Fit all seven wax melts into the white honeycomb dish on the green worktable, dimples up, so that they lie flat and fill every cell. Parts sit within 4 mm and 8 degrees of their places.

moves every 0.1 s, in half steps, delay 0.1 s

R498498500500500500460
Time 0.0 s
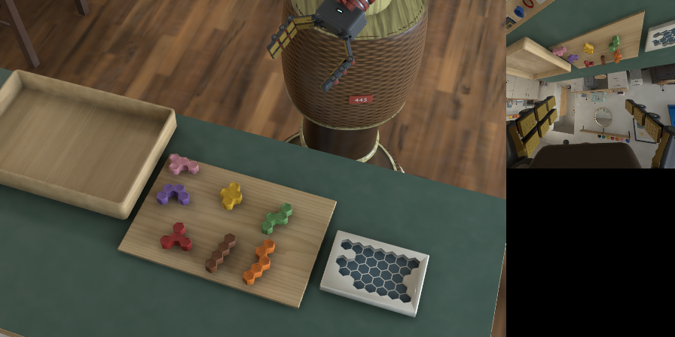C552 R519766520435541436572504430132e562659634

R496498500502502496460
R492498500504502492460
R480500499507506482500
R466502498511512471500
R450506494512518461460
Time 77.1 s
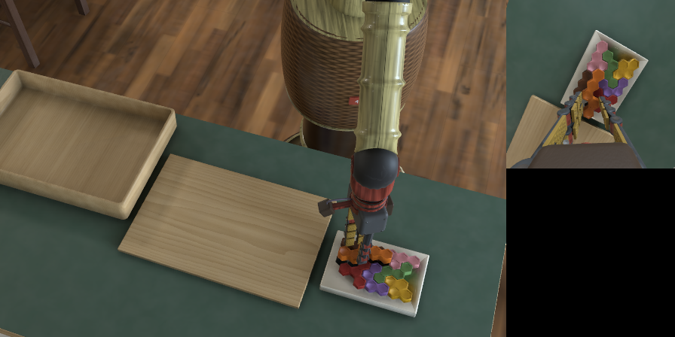C552 R549817445500600501519501402034e555674521

hold
hold
hold
R498496502
R496496502
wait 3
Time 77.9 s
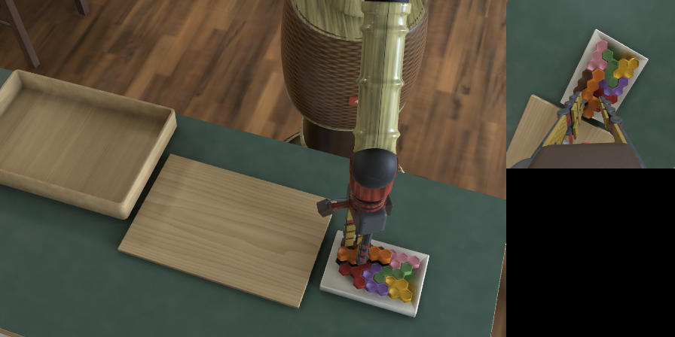C552 R549817445500600501519501402034e555674521

R500500502
R500504502498498500500
R500506504
R498508504
R498508502
R500508502
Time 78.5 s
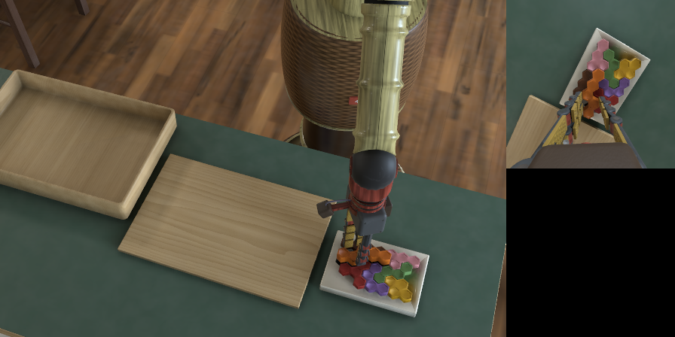C552 R549819445500600500520500402034e555675520

R500508502
R500508502
R500508502
R500508502
hold
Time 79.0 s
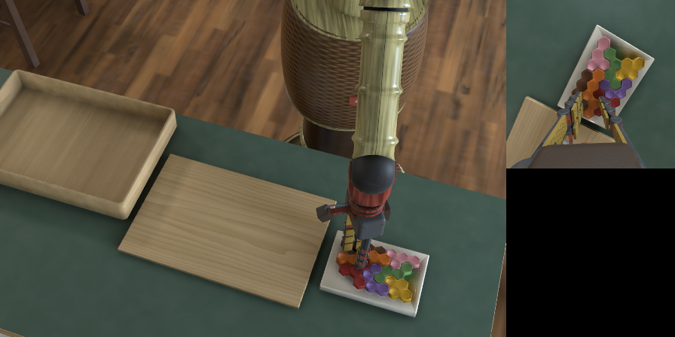C552 R549822445500600500519500402034e555677519

R500496502
hold
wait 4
R498496502500500500510
R498496502500500500507
hold
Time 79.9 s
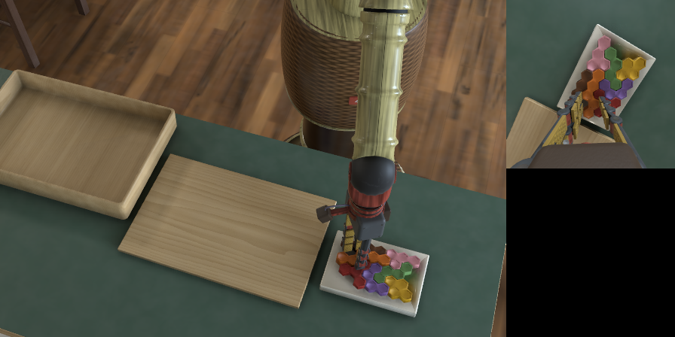C552 R549823445500600500519500402035e555677519

hold
hold
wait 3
R500488502
R500474502
R500458504498502500500
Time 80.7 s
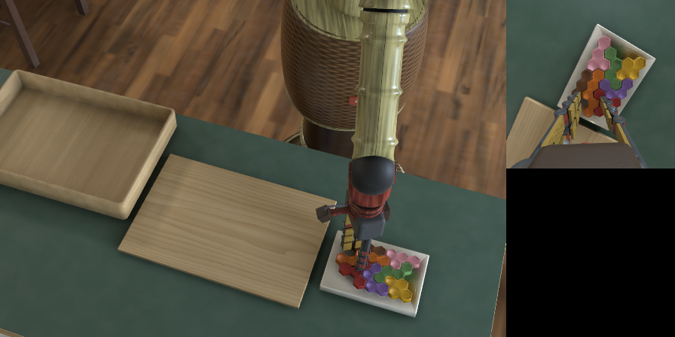C552 R549821445500600500519500402042e555675520

R500448510498504500540
R501442522496508500540
R502444536494514500540
R504454552494522500540
R505466564494530500540
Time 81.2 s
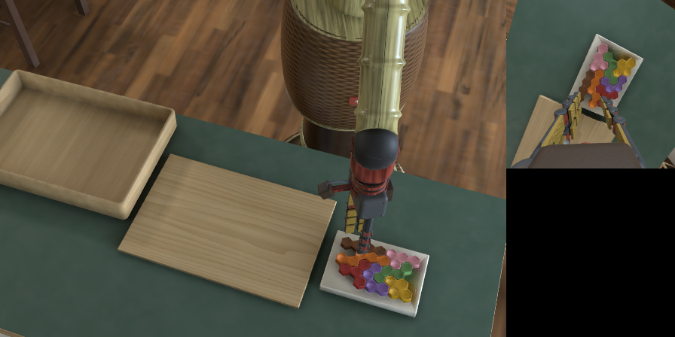C552 R549809449500600497513497401042e556666528

R505474574496534498540
R506476580496536498540
R506466578488536499500
R507456574480532497500
R505448562474526497500
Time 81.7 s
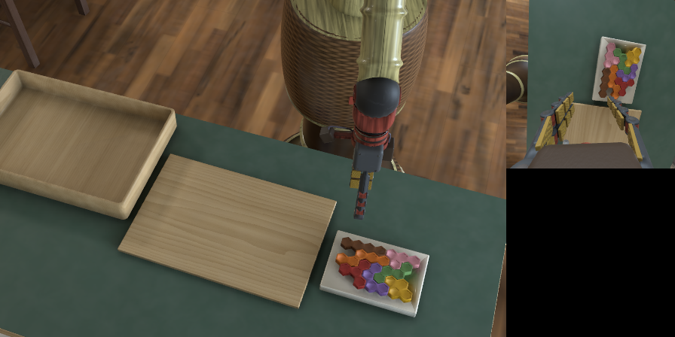C552 R551801468498599489482489402076e558652546

R502452548472520497500
R501462530476514499500
R501474514484508499500
R500486504
R498496502498500500500
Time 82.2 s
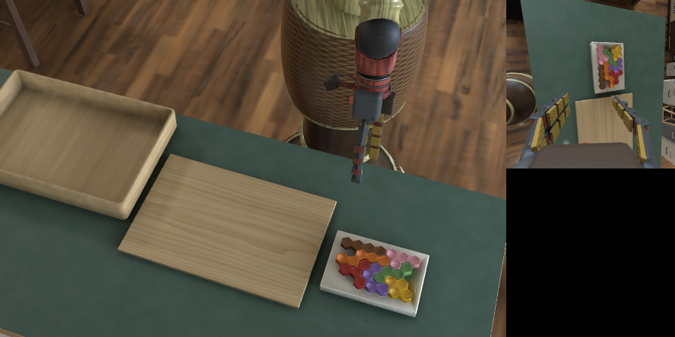C552 R552790479497594466465467412090e559642567

hold
R498496504
hold
hold
hold
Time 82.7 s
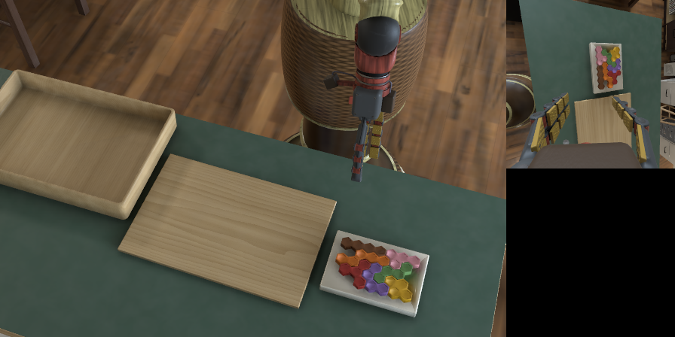C552 R552790479497594465465466413090e559642568

hold
hold
hold
hold
hold
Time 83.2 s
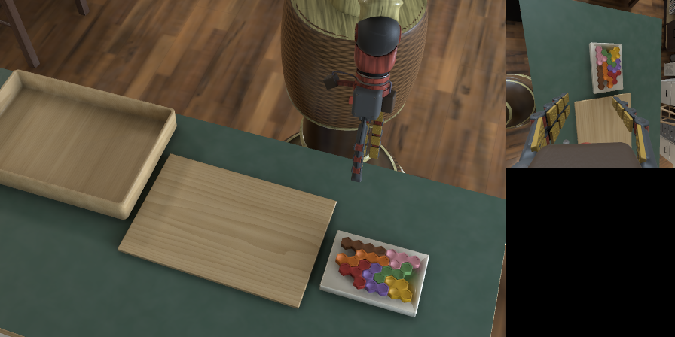C552 R552790479497594465465466413090e559642568

hold
hold
hold
hold
hold
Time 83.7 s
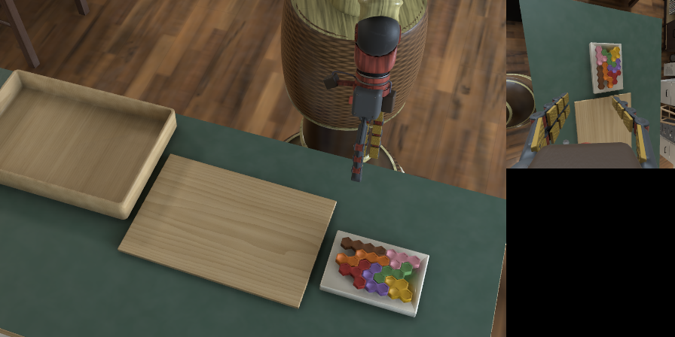C552 R552790479497594465465466413090e559642568

done
